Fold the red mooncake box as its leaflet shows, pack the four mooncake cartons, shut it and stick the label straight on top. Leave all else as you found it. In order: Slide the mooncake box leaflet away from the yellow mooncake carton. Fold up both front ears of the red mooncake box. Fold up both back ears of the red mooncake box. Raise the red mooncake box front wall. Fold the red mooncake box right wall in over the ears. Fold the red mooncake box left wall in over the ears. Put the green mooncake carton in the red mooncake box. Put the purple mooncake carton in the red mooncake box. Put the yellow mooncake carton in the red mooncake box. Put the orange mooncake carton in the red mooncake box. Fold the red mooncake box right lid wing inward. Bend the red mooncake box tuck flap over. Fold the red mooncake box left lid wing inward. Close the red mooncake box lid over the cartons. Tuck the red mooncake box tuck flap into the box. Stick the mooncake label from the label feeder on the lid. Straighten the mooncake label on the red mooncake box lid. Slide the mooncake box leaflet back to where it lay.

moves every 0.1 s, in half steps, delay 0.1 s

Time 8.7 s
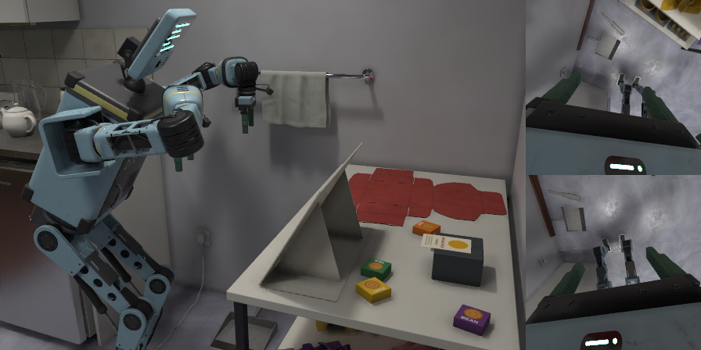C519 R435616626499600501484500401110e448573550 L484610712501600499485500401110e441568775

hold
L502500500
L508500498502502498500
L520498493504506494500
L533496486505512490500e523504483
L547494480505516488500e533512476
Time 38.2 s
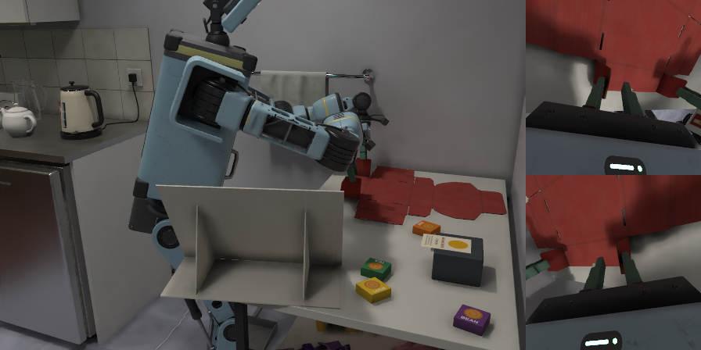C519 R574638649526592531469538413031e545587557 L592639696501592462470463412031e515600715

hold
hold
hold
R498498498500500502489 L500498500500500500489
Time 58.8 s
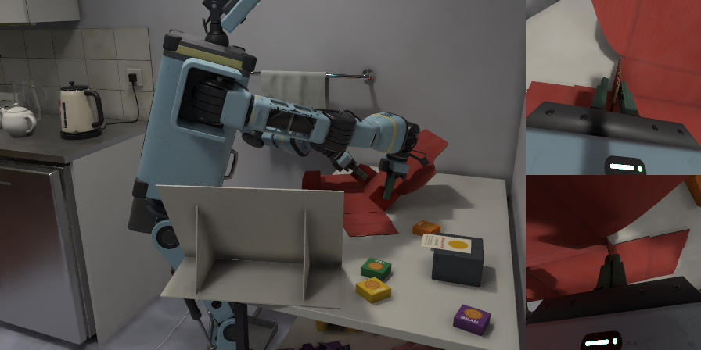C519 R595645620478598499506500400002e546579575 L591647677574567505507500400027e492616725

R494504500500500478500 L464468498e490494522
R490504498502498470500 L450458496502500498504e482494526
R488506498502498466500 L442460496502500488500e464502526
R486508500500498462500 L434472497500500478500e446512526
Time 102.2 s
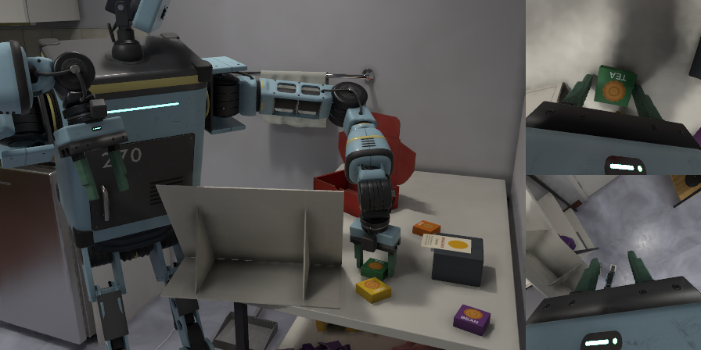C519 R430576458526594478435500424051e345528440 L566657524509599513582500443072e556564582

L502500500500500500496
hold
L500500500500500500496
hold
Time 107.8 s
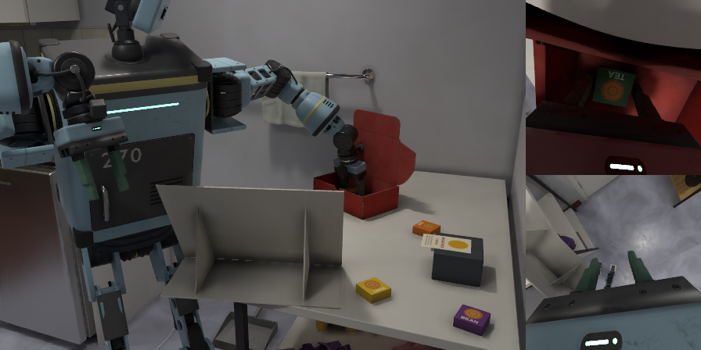C519 R430576458526594478435500424051e345528440 L577657654519597513557500418070e507555657

L495454495
L487410490e460454515
L474394483e448446518
L469404472
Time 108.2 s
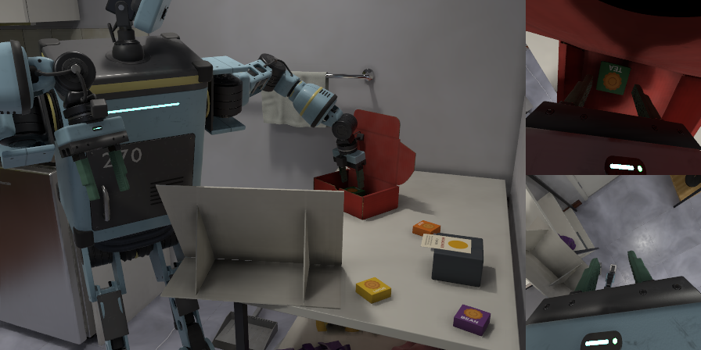C519 R430576458525594478435500424051e345528440 L575644653519597513557500418070e502550659

L480426445498508498500
L498454419498516496500
L510478400499522494500e517494492
L517490391499526494500e531506490
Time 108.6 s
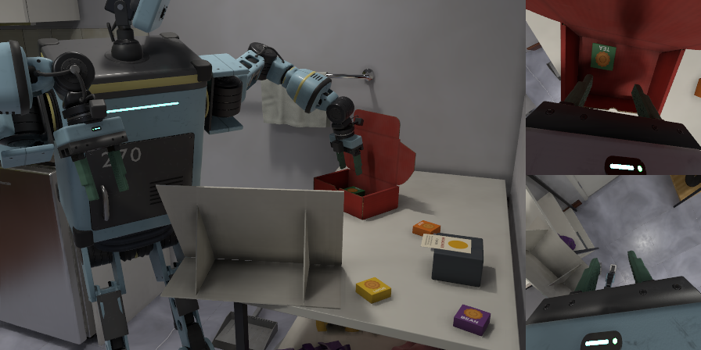C519 R430576458526594478435500424051e345527440 L572630639522597511550498413070e496541660

L519494390499526494500e544510485
L521494390499526494503e551512482
L519494390499526494500e553514478
L519494390499526494500e555514474
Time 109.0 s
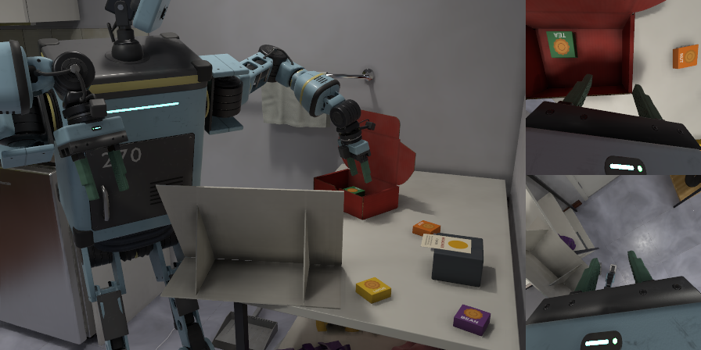C519 R430576458526594478435500424051e345527440 L576629616528596506532496405073e505543657

L519492390499526494500e558516471
L519492390499526492500e558518469
L519492388499526492500e561518463
L517492387499526494500e562518457
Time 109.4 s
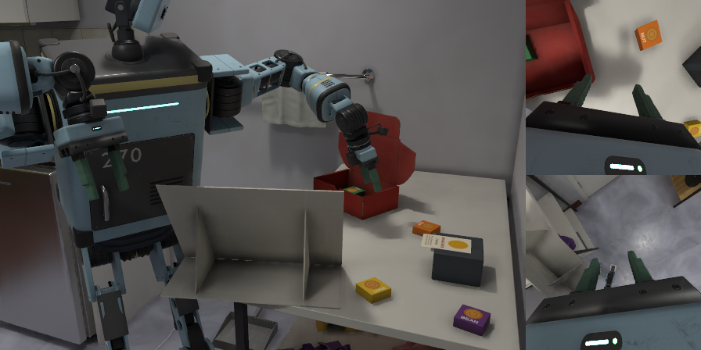C519 R430576458526594478435500424051e345528440 L580627592534594499513494401073e517546651

L517492389499526494500e562520449
L517494389497526494503e561520445
L519494390497526492500e559518441
L519496391499524492500e555518440
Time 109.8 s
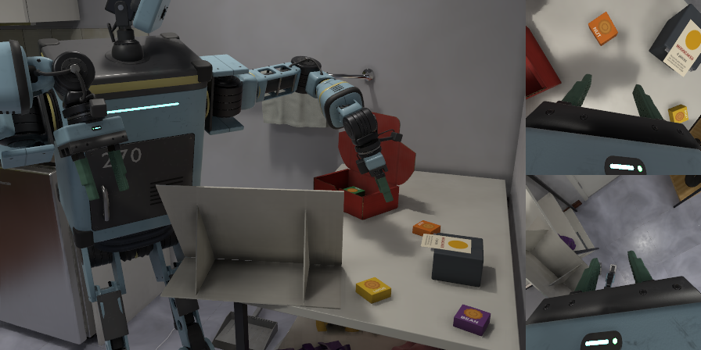C519 R430576458526594478435500424051e345527440 L584626568537592491493493400076e531550641

L517496389499526494500e555522430
L518498387499526494500
L517500389499526492500
L517502387499526492500
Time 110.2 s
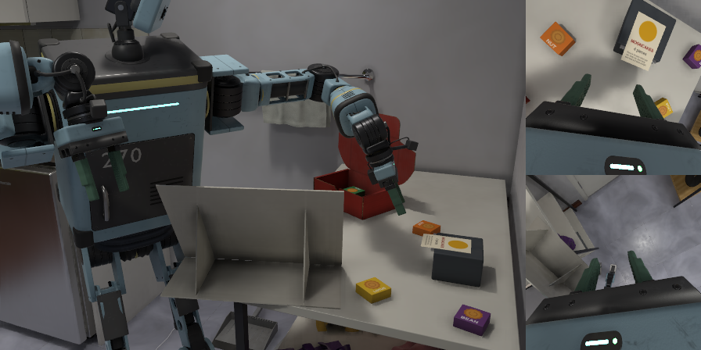C519 R430576458525594478435500424051e345528440 L588625544540590483474493404076e543555626

L517506389499528492500
L517508389497528494500
L519512391497528494500
L519516391499526492503e523516412
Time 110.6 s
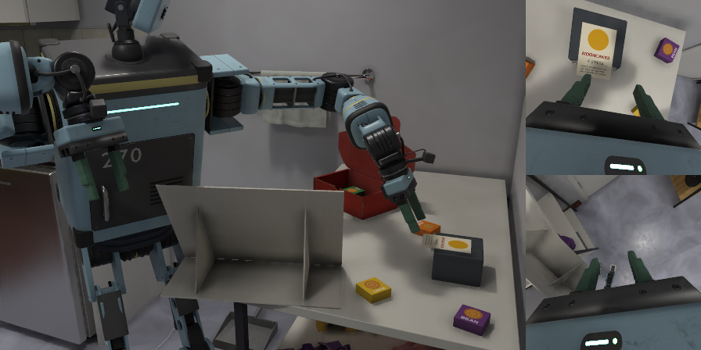C519 R430576458526594478435500424051e345528440 L592626520540588474455494411076e551559609

L517520389499528492500e519514408
L519522391499528492500
L519530395499528492500
L519530395497528492500
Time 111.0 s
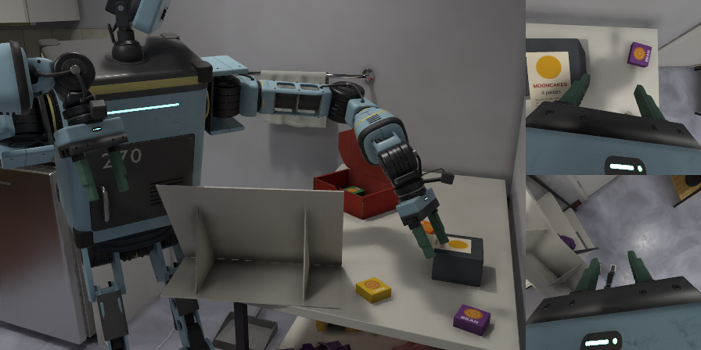C519 R430577458525594478435500424051e345528440 L596631496539586466437497422079e555563590

L518536403497526492500
L518536416499522494500
L511524445498516496500
L505510474
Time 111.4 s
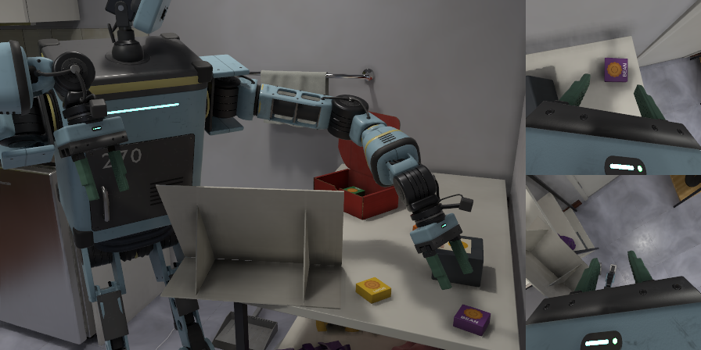C519 R430576458525594478435500424051e345528440 L599638476536584458424499435079e554569570

L505502495500502498500
hold
hold
hold
hold
